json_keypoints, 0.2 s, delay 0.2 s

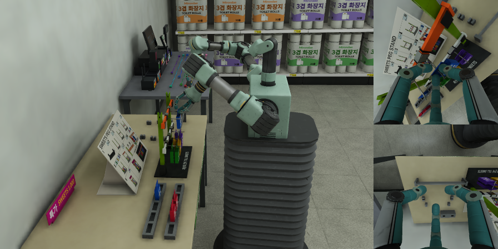R 424 -479 314, 4 5 -100, 44 90 6, 44, tips 0 -30 147, 26 15 147, -26 15 146. L 462 -130 295, 68 6 -73, -29 -89 -34, 16, tips 0 16 147, 14 -8 147, -14 -8 147. Base. Camera 118 1583 1052, 16 -89 -44, -99 -16 -3
{"right": {"points": [418.5, -484.6, 433.5, 409.6, -507.9, 311.8, 437.6, -450.4, 315.7], "thumb": [0.0, -30.1, 146.8], "index": [25.8, 14.8, 146.5], "middle": [-26.2, 15.2, 146.5]}, "left": {"points": [380.1, -136.6, 382.7, 456.4, -145.8, 288.7, 466.9, -113.3, 301.1], "thumb": [0.0, 15.9, 146.7], "index": [14.3, -8.1, 146.9], "middle": [-14.2, -7.6, 146.9]}, "base": [0.0, 0.0, 0.000]}

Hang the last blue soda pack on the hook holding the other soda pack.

{"right": {"points": [418.2, -484.7, 433.6, 409.4, -508.1, 311.9, 437.4, -450.4, 315.7], "index": [25.9, 14.8, 146.2], "middle": [-26.5, 15.5, 146.5]}, "left": {"points": [394.6, -135.8, 383.2, 470.8, -145.1, 289.2, 481.3, -112.5, 301.6], "thumb": [0.0, 16.7, 146.7], "index": [13.9, -7.5, 147.0], "middle": [-14.2, -7.7, 147.0]}, "base": [0.0, 0.1, 0.000]}
